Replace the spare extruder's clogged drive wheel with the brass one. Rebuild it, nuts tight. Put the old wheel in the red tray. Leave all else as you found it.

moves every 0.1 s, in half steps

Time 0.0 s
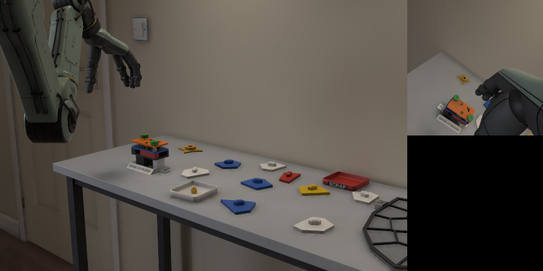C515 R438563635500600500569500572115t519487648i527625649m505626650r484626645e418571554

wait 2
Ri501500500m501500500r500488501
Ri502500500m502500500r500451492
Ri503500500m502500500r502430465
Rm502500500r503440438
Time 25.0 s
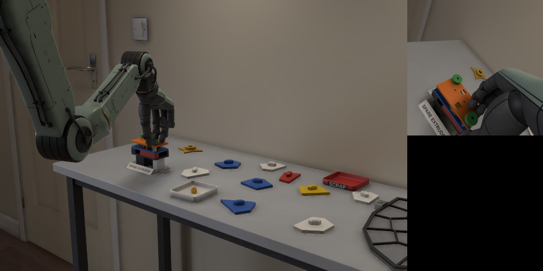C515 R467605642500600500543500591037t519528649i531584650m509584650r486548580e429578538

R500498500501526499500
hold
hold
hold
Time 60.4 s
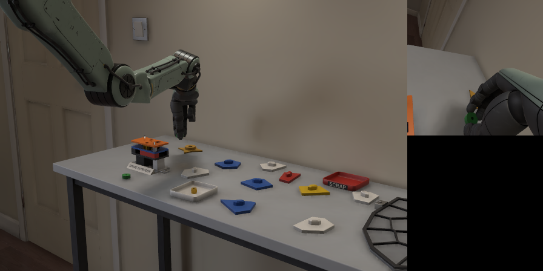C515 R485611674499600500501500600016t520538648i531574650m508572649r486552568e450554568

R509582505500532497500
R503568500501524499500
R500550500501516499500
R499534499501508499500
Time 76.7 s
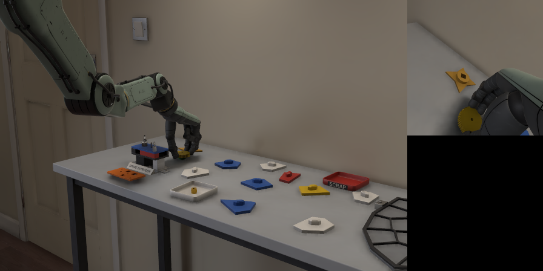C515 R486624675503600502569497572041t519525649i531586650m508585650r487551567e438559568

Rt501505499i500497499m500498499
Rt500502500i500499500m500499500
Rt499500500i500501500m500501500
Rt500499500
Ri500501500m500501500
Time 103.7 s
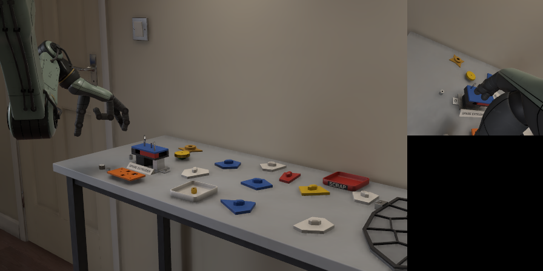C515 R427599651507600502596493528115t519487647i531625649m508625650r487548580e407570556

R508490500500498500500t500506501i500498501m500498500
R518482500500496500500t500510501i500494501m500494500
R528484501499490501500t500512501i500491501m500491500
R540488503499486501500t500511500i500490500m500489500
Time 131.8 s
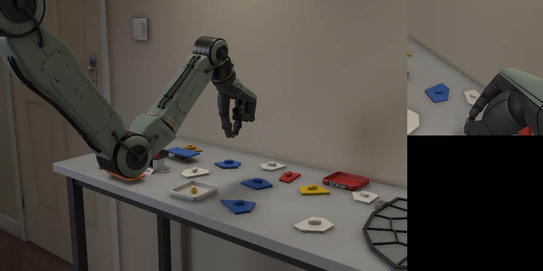C515 R524595622496600504568500573001t520542649i521570650m508552582r487550573e460590547

Re515524513
R500500500e515522513
Re515522513
Re515522513
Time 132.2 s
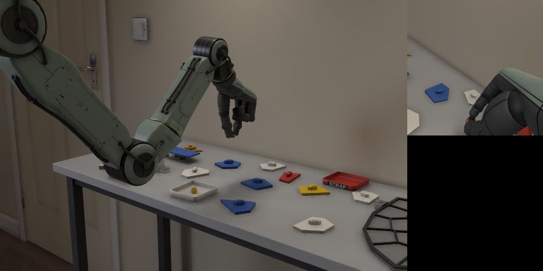C515 R524595622496600504568500573001t520542649i521570650m508552582r487550573e463595550

Re515522513
Re513518512
R500500500e510514509
Re507510507
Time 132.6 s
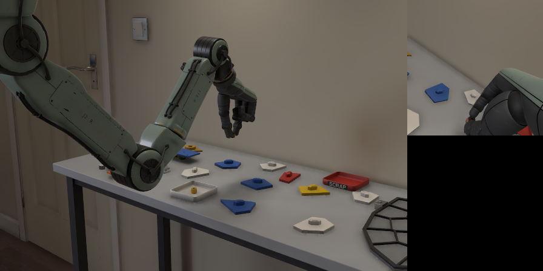C515 R524595622496600504568500573001t520542649i521570650m508552582r487550573e466599553

R500502500e504508504
Re504506501
hold
hold
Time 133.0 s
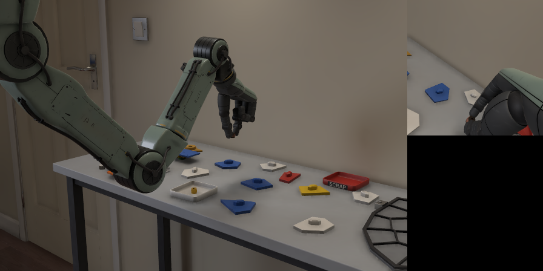C515 R524595622496600504568500573001t520542649i521570650m508552582r487550573e467600554

hold
hold
R518500498500502500500
R539500495500506500500
R565500491501512501500
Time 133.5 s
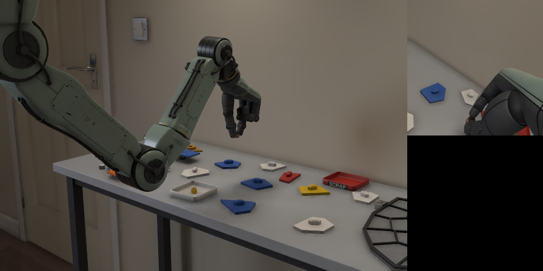C515 R528594621496600504570500572001t520542649i521570650m508552582r487550573e469599553

R584502487500514500500
R597500485501516499500
R600500485501518499500
R601500486501518499500
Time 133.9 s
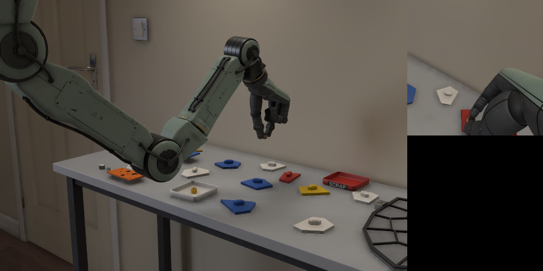C515 R548595618495600505578501563001t520542649i521571650m508552582r487550573e478592552

R601500486501518499500
R601500486500518497500
R601500486500518497500t502505498
R603500484501520499500
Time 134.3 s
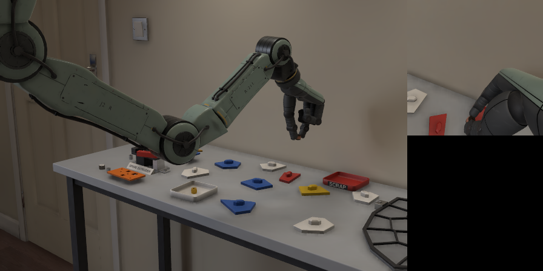C515 R571595614496600505585501552000t520542649i521571650m508552582r487550573e488581551

R601500486503520497500
R593506486501520496500
R583516488500522497500
R566536492500518497500
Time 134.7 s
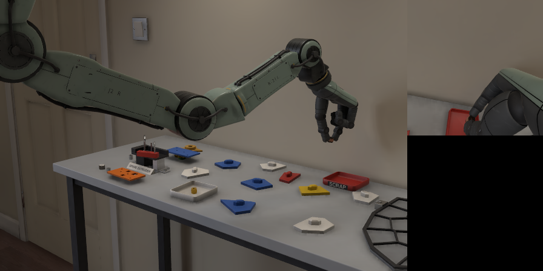C515 R590596611496600506592501540000t521542648i521571650m508552582r487550573e497567551

R548554495501512496500
R528558498
R511546499500504497500
R503526500500504497500
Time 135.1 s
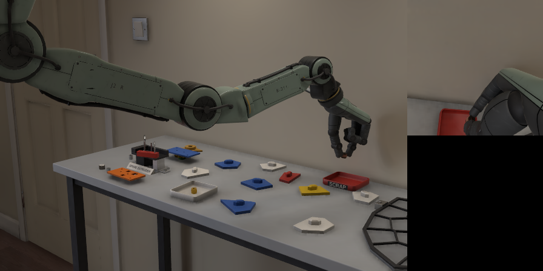C515 R599608610497600506595501532000t521542648i521571650m508552582r487550573e499563551

R500508500501502499500t500504499
hold
R500500500
R499502501
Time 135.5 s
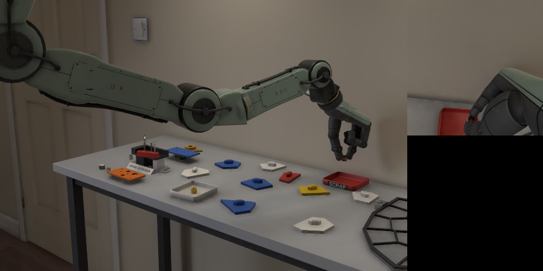C515 R599609609498600506595500531001t521542648i521571650m508552582r487550573e498564551

R500514503
R502528504
R504544504
R503554503
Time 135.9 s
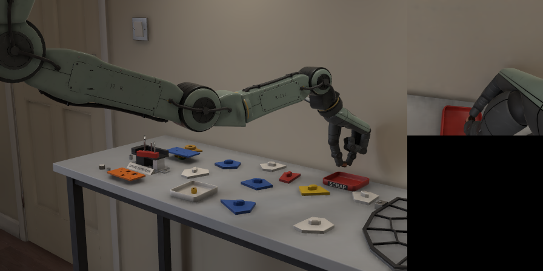C515 R600615610498600506595500531001t521542648i521571650m508552582r487550573e498564551

R501548501
R500536500
R500526500
R500520500
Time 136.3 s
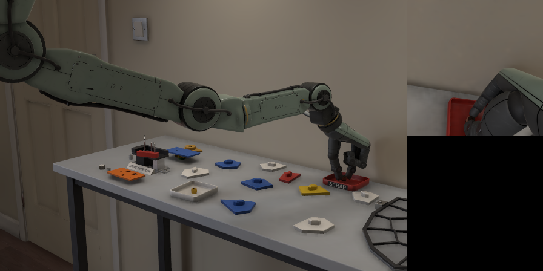C515 R600624610498600506595500531001t521542648i521571650m508552582r487550573e498564551

R500510500
hold
hold
R500502500t499502499i500498499
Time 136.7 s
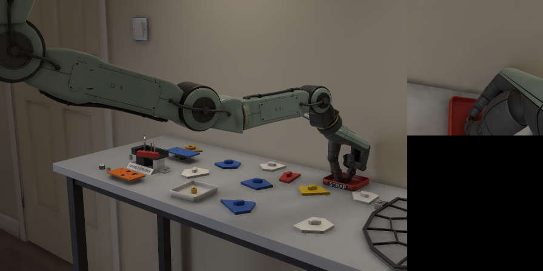C515 R600625610498600506595500531001t521542649i521571650m508552582r487550573e498564551

Rt500501500i500499500
Rt500499500i500501500
hold
Rt501499500i500502500
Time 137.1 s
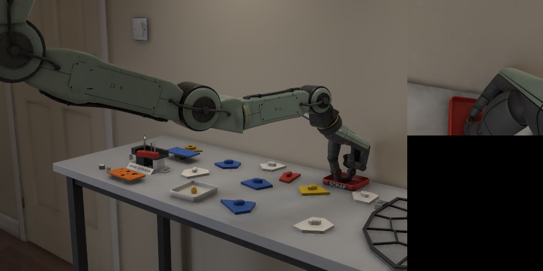C515 R600625610498600506595500531003t520540649i521571650m508552582r487550573e498564551

R500500500
R500488500t500496500i499506500
R500474500t500494500i499509500m500500503r500499503
R500456500500498500500t499496500i499506500m500499504r500499505
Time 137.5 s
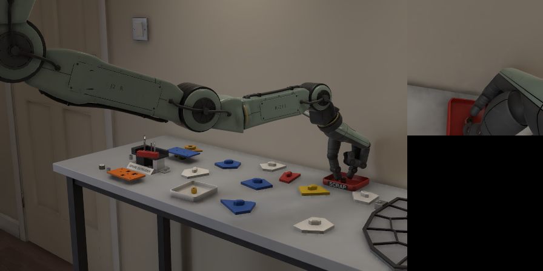C515 R600622610498600506595500531008t521537649i521576650m508552583r487550573e498564551

R497442500500496500500t499498500i499502500m500500506r500499505
R491424498500494500500i500499500m500500503r500499504
R483412495499494501500m500500503
R471418493499492501500m500501502
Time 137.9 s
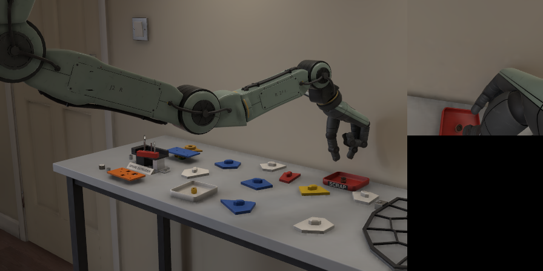C515 R598609610498600506594499535011t520535649i520578650m508552588r487548579e498565550

R459430492500490500500
R446454489500488500500
R435476485499488501500
R427490483497488503500
